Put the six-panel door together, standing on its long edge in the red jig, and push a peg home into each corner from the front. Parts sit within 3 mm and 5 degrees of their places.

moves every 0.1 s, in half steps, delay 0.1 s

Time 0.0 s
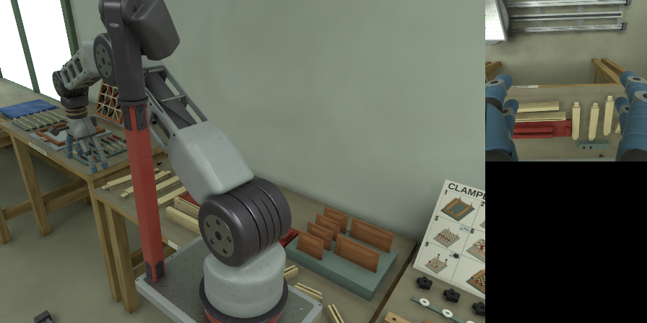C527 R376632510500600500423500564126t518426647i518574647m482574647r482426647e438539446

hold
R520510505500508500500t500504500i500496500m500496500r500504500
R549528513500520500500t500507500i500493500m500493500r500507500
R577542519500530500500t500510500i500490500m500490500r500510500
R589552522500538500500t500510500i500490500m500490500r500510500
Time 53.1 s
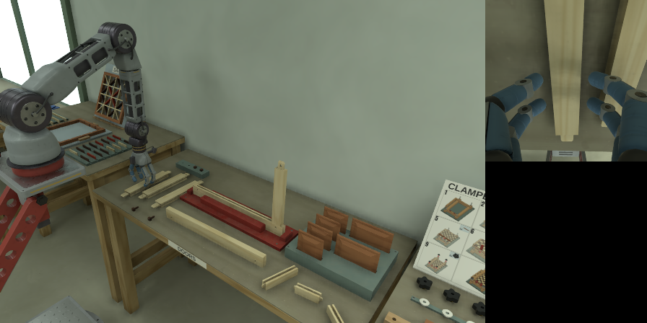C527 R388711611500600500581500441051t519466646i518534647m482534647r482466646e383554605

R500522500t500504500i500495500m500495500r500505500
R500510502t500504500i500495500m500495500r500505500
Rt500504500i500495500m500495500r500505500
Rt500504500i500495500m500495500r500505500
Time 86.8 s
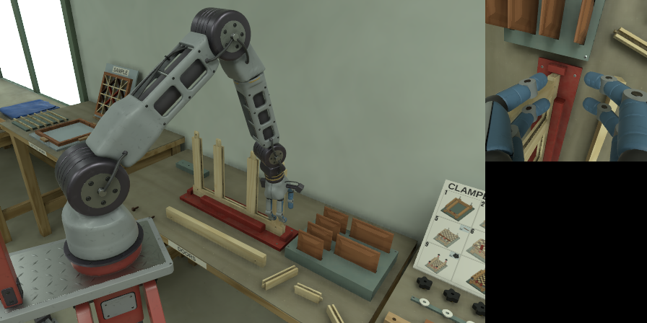C527 R539674498517597514451521415043t519470646i518530646m482530646r482470647e490530464

R596498444480524529500
R590502450480522525500
R558522466487514517500
R527540484493506508500
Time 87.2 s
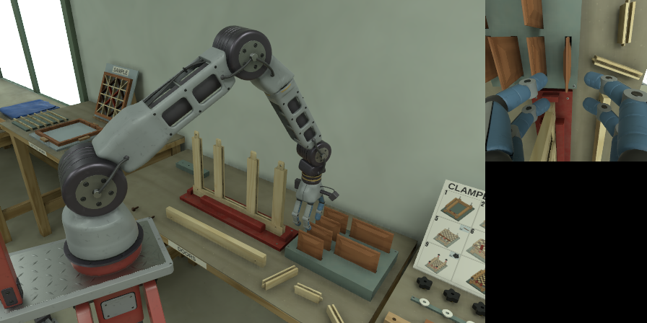C527 R556675487501600501437501423043t519470646i518530646m482530646r482470647e501541459

R506532496
hold
hold
hold
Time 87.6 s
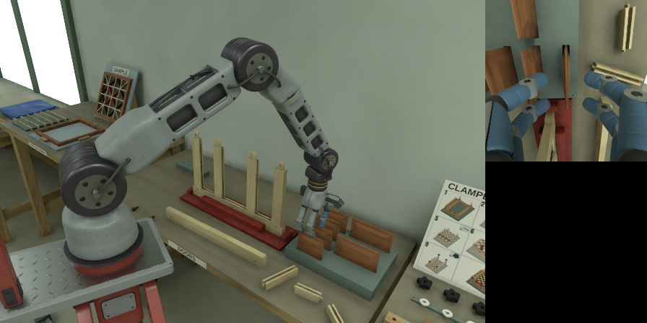C527 R557679487500600500436500423043t519470646i518530646m482530646r482470647e503544460

hold
hold
R500520500t499502500i500497500m500497500r500503500
R500538500t499503500i500496500m500496500r500505500
R498550500t500503500i500496500
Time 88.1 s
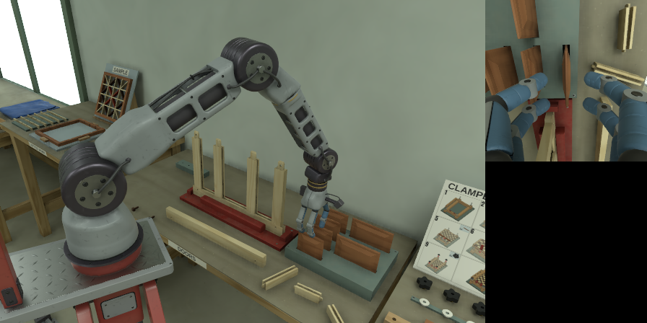C527 R557682487500600500436500423041t518471646i518529646m482529646r482471647e504547461

R498550500t500503501i500496500m500496501r500505500
R500546500t500503501i500496500m500496501r500505500
R500538500t500504500i500496500m500496500r500505500
R500526500t500505500i500496500m500495500r500505500
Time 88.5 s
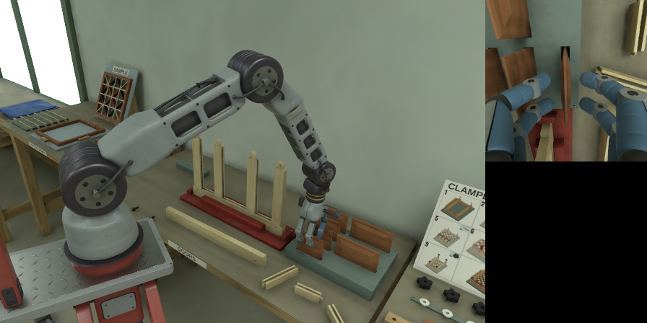C527 R557692487500600500436500423032t518475647i518524646m482524647r482477647e507554462

R500516500t500505500i500496500m500494500r500505500
R500506500t500504500i500496500r500505500
Rt500505500i500496500m500495500r500505500
Rt500505500i500496500m500494500r500505500
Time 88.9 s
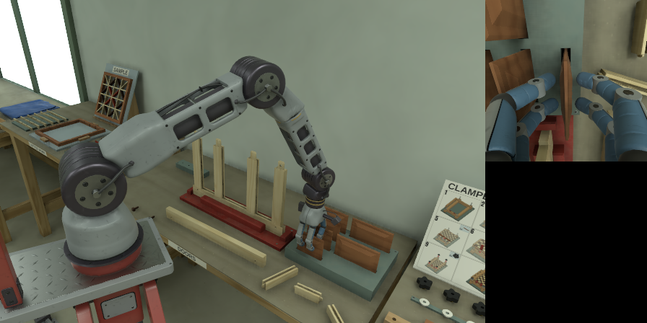C527 R557695487500600500436500423022t518481646i518519646m482518647r482483647e508555462

Rt500505500i500496500r500505500
Rt500505500i500496500m500494500r500505500
Rt500505500i500496500m500499499r500501500
Rt501500500i500496500m500499499
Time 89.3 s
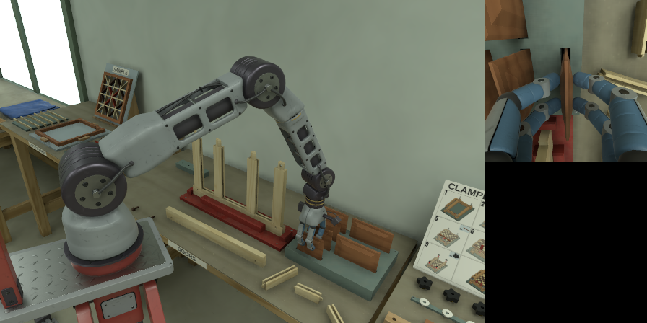C527 R557694487500600500436500423012t518487647i518515647m482514647r482487647e507555462

Rt500502499i500497499m500494498r500505498
R500496500t500507496i500491496m500487495r500512495
R500466500t500512495i500486494m500482493r500518493
R500430500t500512495i500485493m500482492r500519492
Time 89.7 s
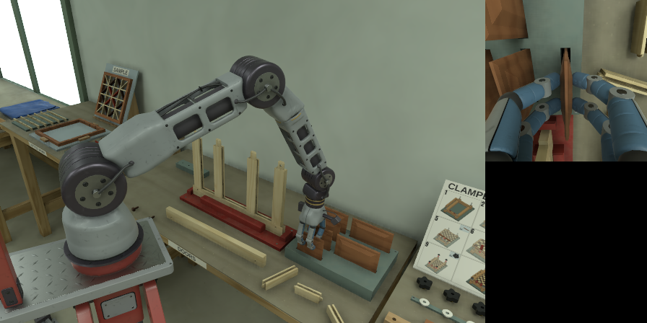C527 R557694487500600500436500423010t519488646i518513646m482513647r482487647e507555462

R502400500r500518492
R500390500
R494388504498496500500
R487390509498490500500
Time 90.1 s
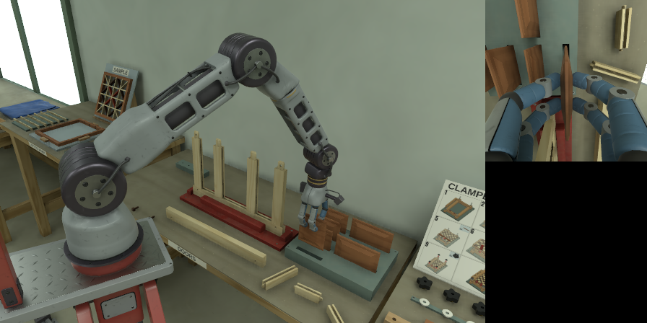C527 R557670487501600500437500422009t519488646i518513646m482513647r482488647e499538458

R473394516500478502500
R460400523500468502500
R444412534500456500500
R431424541500448500500
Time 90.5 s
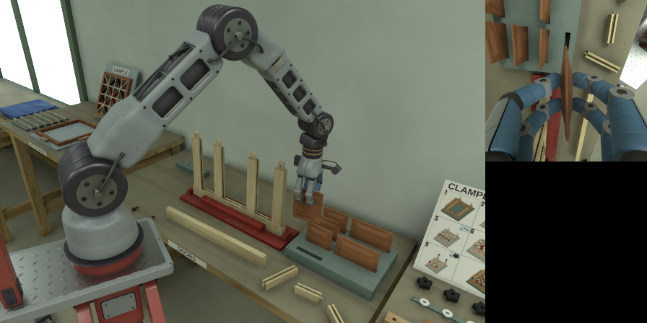C527 R549649492501600500456500410009t519488646i518513646m482513647r482488647e487523457

R425442543500442502500
R425458545500440502500
R425468545500438502500
R425472545500438500500
